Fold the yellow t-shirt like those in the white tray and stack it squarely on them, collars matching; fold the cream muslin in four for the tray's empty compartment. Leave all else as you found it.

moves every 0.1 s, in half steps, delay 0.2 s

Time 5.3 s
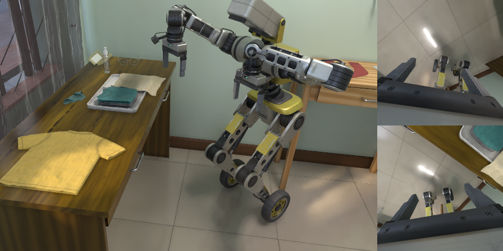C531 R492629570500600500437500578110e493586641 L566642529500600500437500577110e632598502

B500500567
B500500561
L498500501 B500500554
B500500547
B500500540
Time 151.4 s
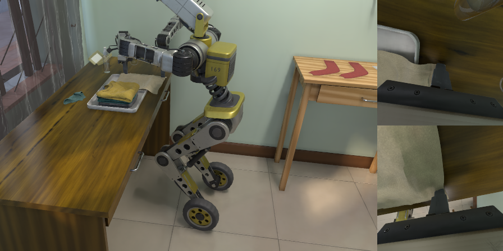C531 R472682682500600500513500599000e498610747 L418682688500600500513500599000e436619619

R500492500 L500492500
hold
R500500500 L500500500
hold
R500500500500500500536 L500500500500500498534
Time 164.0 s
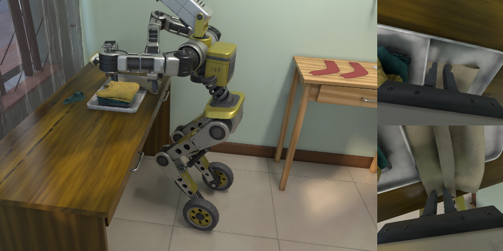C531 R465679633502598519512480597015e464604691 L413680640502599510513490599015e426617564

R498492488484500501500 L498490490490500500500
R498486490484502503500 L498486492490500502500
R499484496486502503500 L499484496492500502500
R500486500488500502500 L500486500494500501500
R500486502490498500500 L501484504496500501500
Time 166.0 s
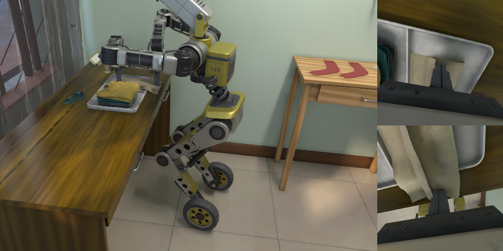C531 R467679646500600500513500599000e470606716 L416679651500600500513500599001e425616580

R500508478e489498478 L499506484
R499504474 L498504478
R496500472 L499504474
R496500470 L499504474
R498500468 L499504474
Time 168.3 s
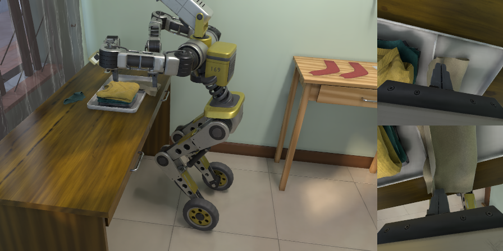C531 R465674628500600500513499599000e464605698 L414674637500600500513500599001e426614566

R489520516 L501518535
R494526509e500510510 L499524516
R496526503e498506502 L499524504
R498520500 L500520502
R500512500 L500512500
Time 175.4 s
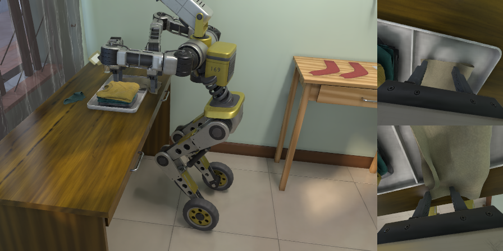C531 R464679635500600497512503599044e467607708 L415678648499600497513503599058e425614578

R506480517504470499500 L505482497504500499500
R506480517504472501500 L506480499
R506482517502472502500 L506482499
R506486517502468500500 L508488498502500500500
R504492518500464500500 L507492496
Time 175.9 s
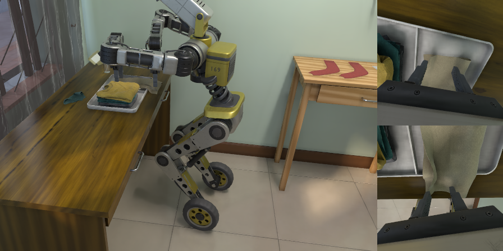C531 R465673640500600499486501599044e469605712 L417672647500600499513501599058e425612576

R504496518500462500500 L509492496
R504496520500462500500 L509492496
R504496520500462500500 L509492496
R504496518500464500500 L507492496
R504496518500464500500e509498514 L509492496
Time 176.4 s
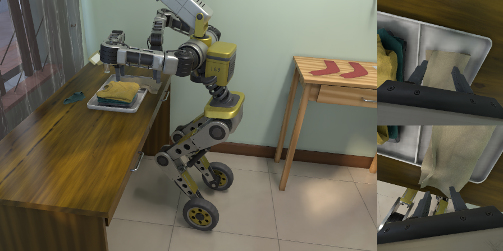C531 R466671644500600499458501591044e471605716 L419670646500600500513500599058e425612574

R504496518502462500500e509494516 L509492496
R504496520500462500500 L509492496
R504496518500462500500 L509494496
R503498516500462500500 L508494498
R501502514500462500500 L508496498
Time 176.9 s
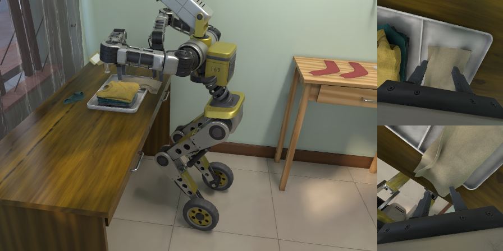C531 R467669650500600499427500568044e474606722 L421668645500600500513500599058e425610573

R500504512500464500500 L508498498
R500504510500464500500 L508498498
R500502510500462500500 L506496499
R500502512500462500500 L508496498
R502504512500462500500 L508496498
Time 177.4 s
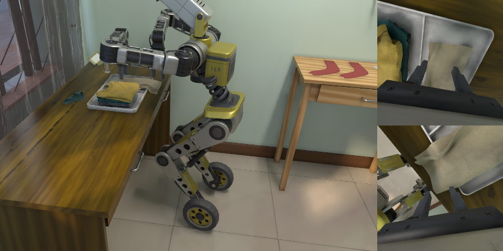C531 R467670653500600499410500543044e475608725 L423667645500600500513500599058e426610573

R502504512500466500500 L508496498
R499502506502478500500
R498500502
hold
hold
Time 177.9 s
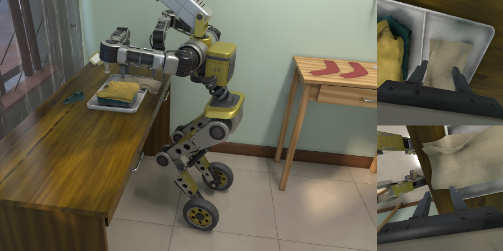C531 R468670655500600500401500513044e476610727 L425666644500600500513500599058e426609572

R500500502498500500492 L503498493500514500492
R501500504496500501500 L505496487502528500500e503494483
R501500504494500501495 L507496484502532500492
R503500504494500501500 L507496484502532502500
R503500505496500499500 L507496484502534502492
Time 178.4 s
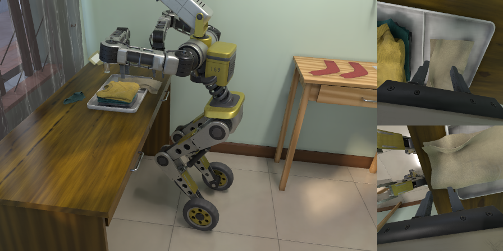C531 R468670656500600498401500513032e478610729 L426665643500600501526499597042e426609570

R501500506496500499500 L509496484502534500500
R501500506494500501500 L509496484502532500500
R501500504494500501500 L507496484502532500500
R501500504496500501500 L507494484502532502500
R501502506496500501500 L507496484502534500500
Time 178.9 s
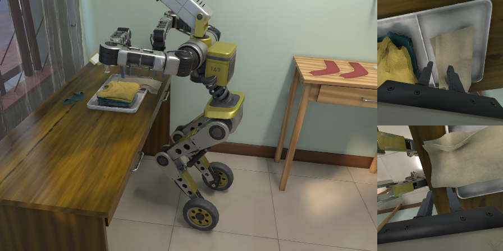C531 R468670657499600493401500513032e480611733 L428664638500600503554497584034e427610564

R501500506496500501500 L507496484502534500497
R501500504496500501500 L509496486502532500500
R500502502496500501500 L516498487502532502500
L522500489502534502500
R502502502 L527502491502536502500e504498489
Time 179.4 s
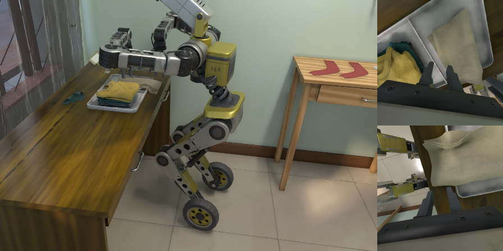C531 R468670658499599490401500513032e482612735 L430663635501600505575496566031e428611560

R502502500498500500500 L528504488502534502500e504498491
R502502500 L528502488500534502500e503498487
R502502500498500498500 L527502491500534502500
R502502500 L527502491502534502500
R500502500498500500500 L526502489502534502500
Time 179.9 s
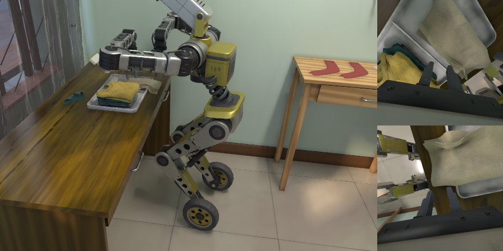C531 R469671659498599488401500513032e484613736 L437663632501600507593497537031e429611556

R500504500 L528502488502534502500
R500504500498500500500 L531504490502534502500
R502504498 L536508495502528502500
R501504496e497494496 L543514500500522502500
R501506496 L547516503500518502500
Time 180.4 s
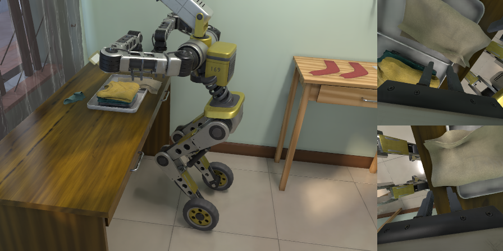C531 R469672658499599486401500513032e484614737 L445664629501600509600498506031e429612554

R499506496 L547516503500516502500
R499506496 L547516503500516500500
R499504496 L546516503500516500500
R501508494 L540520506500510500500
R502514491 L534526507
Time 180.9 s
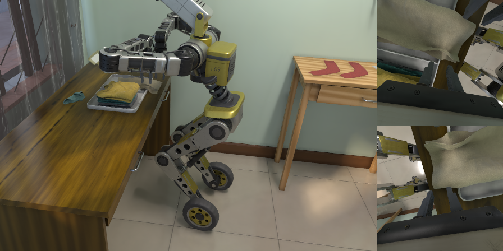C531 R469673657499599486401500513032e483614736 L457668629501600509599500490031e427614559

R500516492 L530530508
R501516494 L528530509e494508532
R501520494 L518534509
R501524496 L509536504
R500518498 L504524501500500500500
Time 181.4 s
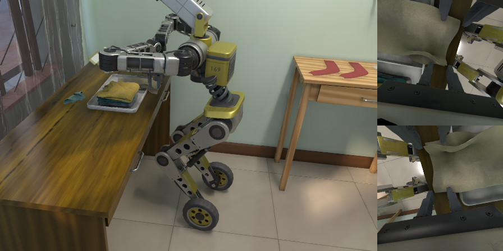C531 R469676656499599486401500513032e481616734 L465675631501600509599500487031e426616566

L502508500
hold
hold
R500500500 L500502500
R500504500 L500504500
R500506498 L500506502
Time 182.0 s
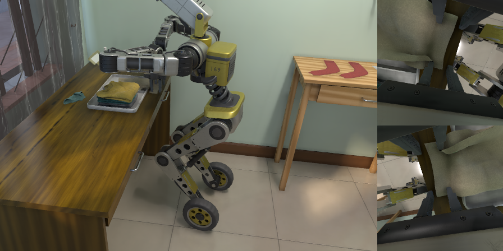C531 R469680655499599486401500513032e481618734 L466680632501600509599500487031e425619568

R500508498 L498508502
R500508500 L498508502
R500508500 L500508502
R500506500 L500506502
R500500500 L500498500
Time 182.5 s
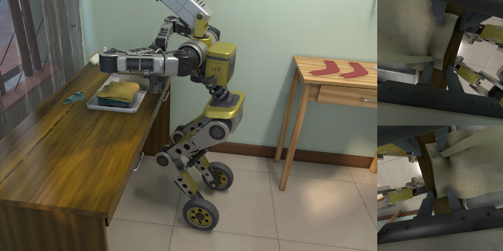C531 R469681655499599486401500513032e481619734 L466681632501600509599500487031e425620568

L500498498
hold
hold
hold
hold
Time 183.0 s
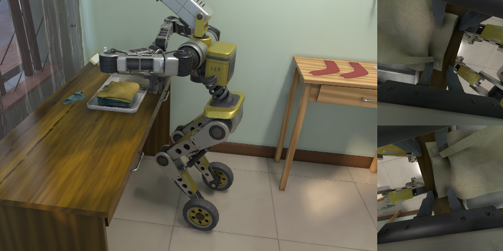C531 R469682655499599486401500513032e481619734 L466682632501600509599500487031e425620568

hold
R500502500 L500502500
hold
R500504500 L500504500
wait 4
R502504500 L502502500
R506504499 L506504499
R508504498 L508504498
R510504498 L510502498
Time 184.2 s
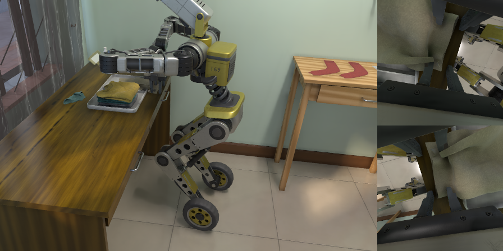C531 R469682655498599486401500513032e481619734 L466682632501600509599500487031e425620568

R512504498 L512502498
R512504498 L512502500
R512504498 L510502500
R512504500 L510502498
R510504500 L508504498
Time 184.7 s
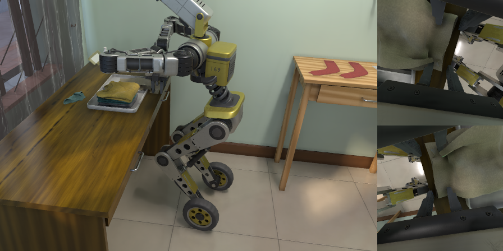C531 R471682654498599486401500513032e480619733 L469682632501600509599500487031e425620570

hold
hold
hold
R502496500500502498500 L502492500
R500486498 L500484502
R492482500 L491482504
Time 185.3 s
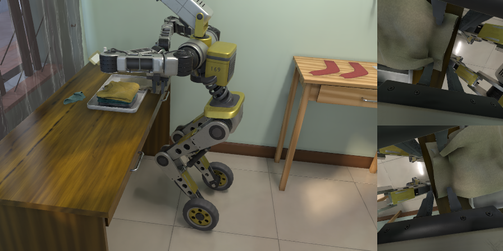C531 R473682654498599486401500513032e480619734 L470682632501600509599500487031e425620571

R484486501 L480486504
R480496502 L476494503
R482504502 L478504502
L486506501
hold
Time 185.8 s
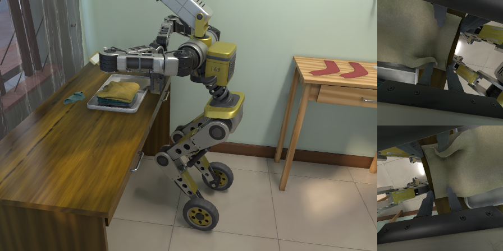C531 R470679654499599486401500514032e480618733 L467678632501600509599500487031e425618568

R500500500
hold
L500498500
R496502501 L502490500
R494504501 L504480499502500500500
R494506499 L501474504512500498500
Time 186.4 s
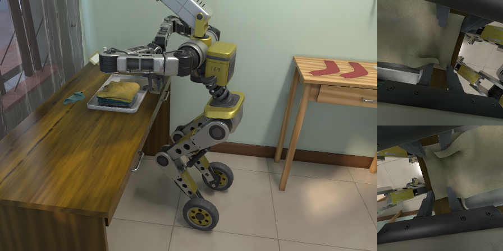C531 R469679654499599486401501513032e480618733 L465679632501600509599500487031e425618567

R496508499 L496474513522500496500
R496508501 L497486523526500497500
R498506500 L498500531524500497500
R500506500 L500516529514500497500
L502526518
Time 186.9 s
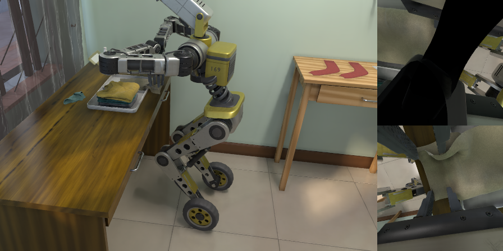C531 R467681655499599486401500513032e480619733 L465674635503598521599500487031e427618561

R500504500 L502520510
hold
L500502500
hold
hold
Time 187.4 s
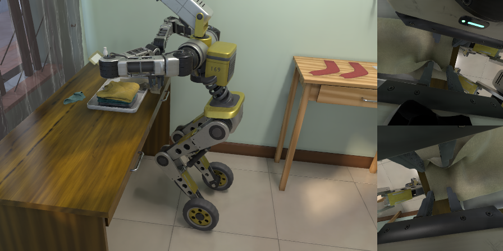C531 R467682655498599486401500513032e480620733 L465678639504596527599499487031e426622562

hold
hold
R500504500
hold
R500506500
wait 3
R500496500498500498500 L500486500
R500488500494500499500 L500474500502500500500
R496488501486500503500 L500472502504500501500
R494492501482500504500 L501480506506500499500
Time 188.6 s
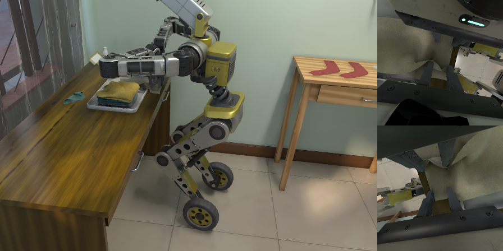C531 R467681655499599485401501514032e481619734 L465676639504596527599499487031e426621562

R493500504486500501500 L502490520508500498500
R494506501490500500500 L502502530510500498500
R498510500494500501500 L504514528
R500510500 L502522518
L500516508
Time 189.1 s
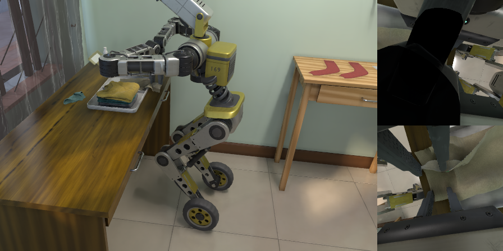C531 R466680655497597474401501513032e486622739 L465673643505594533599499486031e426621562

hold
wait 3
R500504498
hold
hold
R500506500
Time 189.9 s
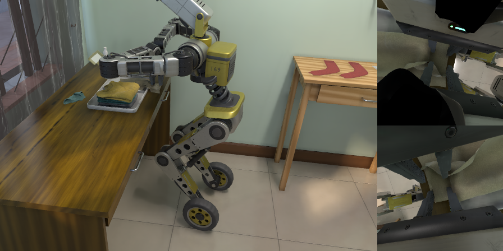C531 R466681655496596473401500513032e486623739 L466676645505594534599499486031e426623565

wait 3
L500500488498500500500e503490495
L500500478494500501500
L498500472494500501500
L498502472492500502500
L500500469490500500500
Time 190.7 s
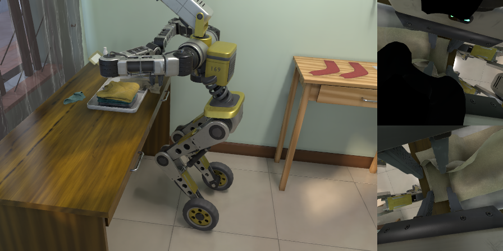C531 R466681655496596473401500513032e486623739 L465676641504595531599500486031e426621562

L498498472486500501500
L498496472486500503500
L500496471486500503500
L498492470484500501500
L496486470484500501500
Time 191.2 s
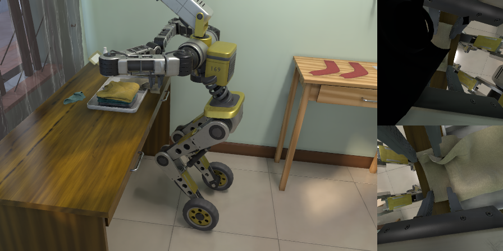C531 R466681655496596473401500513032e486623739 L465675634503598522599500487031e427619561

L494484473484500501500
L494482473484500501500
L493480477488500502500
L493478483492500502500
L489478486494500501500
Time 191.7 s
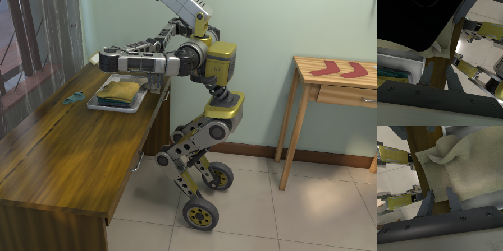C531 R466681655496596473401500513032e486623739 L464671627502600508599499487031e427615560

L489478486494500501500
L489476486
L489476488496500499500
L489478486494500499500
L489478488
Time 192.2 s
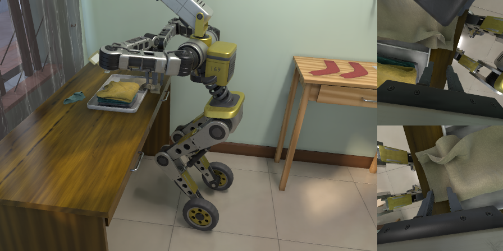C531 R466681655496596473401500513032e486623739 L461664623501600502599499487031e429610557

L485478489
L480478492498500500500
L478476494
L480476494
L480478494
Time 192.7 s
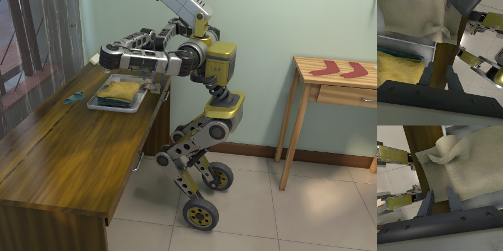C531 R466681655496596473401500513032e486623739 L457658620501600500599499487031e430608553

L480480494
L487486496
hold
hold
hold
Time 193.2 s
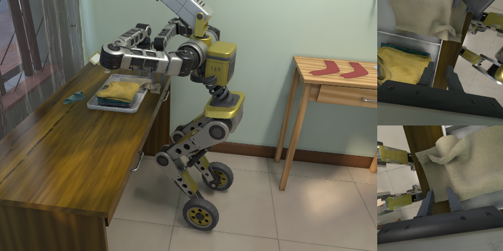C531 R466681655496596473401500513032e486623739 L454654619501600500599499487031e432607550

L506508517506500499500e497500507
L511516534512500500500e494500511
L512518540514500499500
L512516540514500497500
L510516539514500497500
L508514537514500497500
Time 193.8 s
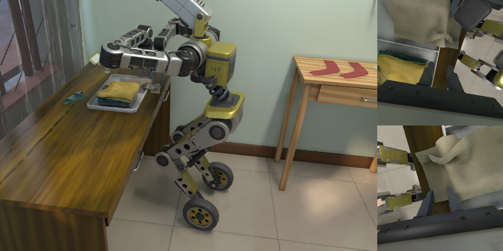C531 R466681655496596473401500513032e486623739 L455656624501600506599500487031e431607553

L507512535514500499500
L507512535514500499500
L509512533512500498500
L509512533512500498500
L507512535514500497500
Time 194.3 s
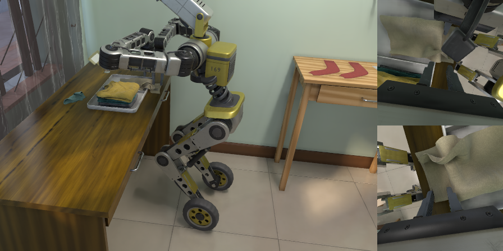C531 R466681655496596473401500513032e486623739 L458660635503598520599500486031e428611558

L505514534514500499500
L505516534514500499500
L504516532514500497500
L502520522510500498500
L500524510
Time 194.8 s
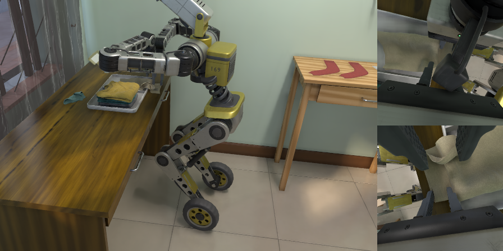C531 R466681655496596473401500513032e486623739 L460664644505595531599500486031e427616562

L501526504
L501526504
L500530502
L500534500
L500524498
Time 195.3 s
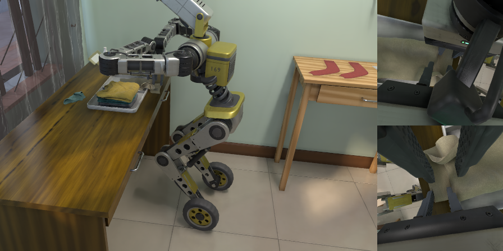C531 R466681655496596473401500513032e486623739 L460670647505594534599500486031e426620563

hold
hold
hold
L497500495
L498500490498500500500
L500500488e500492492
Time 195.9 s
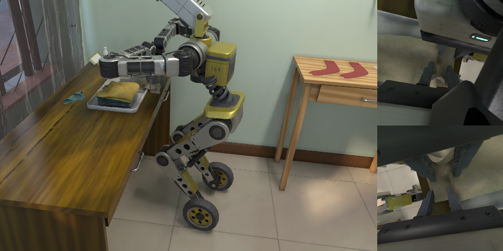C531 R466681655496596473401500513032e486623739 L460674646505594534599500486031e426622562

L499500486e502492489
L497502486498500500500
L497502486
L499502486496500501500
L499500484494500501500
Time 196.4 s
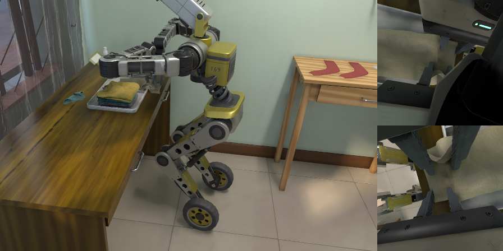C531 R466681655496596473401500513032e486623739 L460674643505594533599500487031e427621560

L497502484494500501500
L497502484494500499500
L497502484494500499500
L497500486492500502500
L497500484492500502500
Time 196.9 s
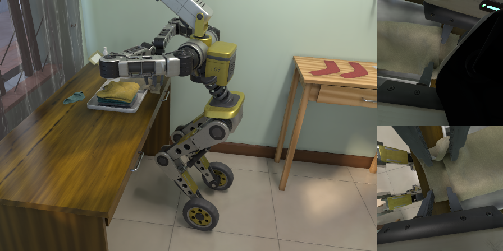C531 R466681655496596473401500513032e486623739 L460675639504596529599500486031e428620557

L499500484494500501500
L499500484494500501500
L497500484494500501500
L497500486494500499500
L497502484494500499500
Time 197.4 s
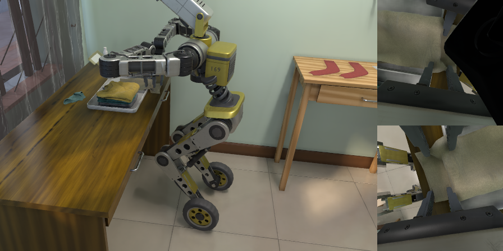C531 R466681655496596473401500513032e486623739 L459675635503597523599500487031e428619556

L497500486492500502500
L497500486492500502500
L499498486494500501500
L497498486494500501500
L498494492
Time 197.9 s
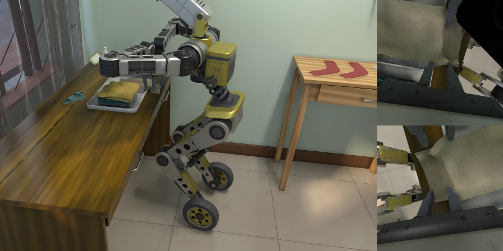C531 R466681655496596473401500513032e486623739 L458675631503599516599500487031e428618555

L499490496
L500486498
L500486498
L498486500
L498486500
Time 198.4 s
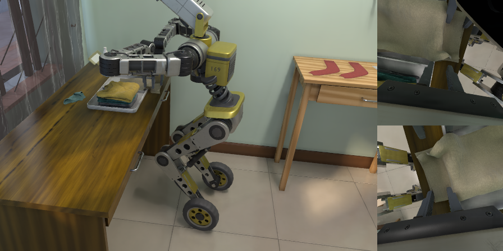C531 R466681655496596473401500513032e486623739 L458672629502599514599500486031e429616555

L500488500
L502488502
L505488503
L503488504
L503488504
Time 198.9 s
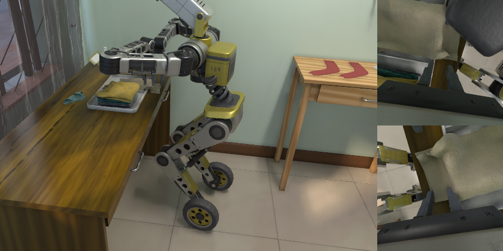C531 R466681655496596473401500513032e486623739 L458669629502599514599500487031e429614555

L503490504
L502494502
hold
hold
hold
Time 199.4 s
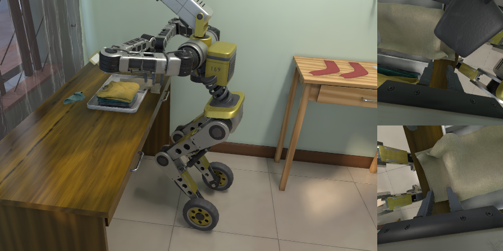C531 R466681655496596473401500513032e486623739 L459666630502599514599500487031e428613556

L504500511504500499500
L509500523508500498500e496498511
L512500528512500498500e498496513
L512502530512500498500e494506511
L512506530512500498500e495508515
L510508529512500498500e496510513
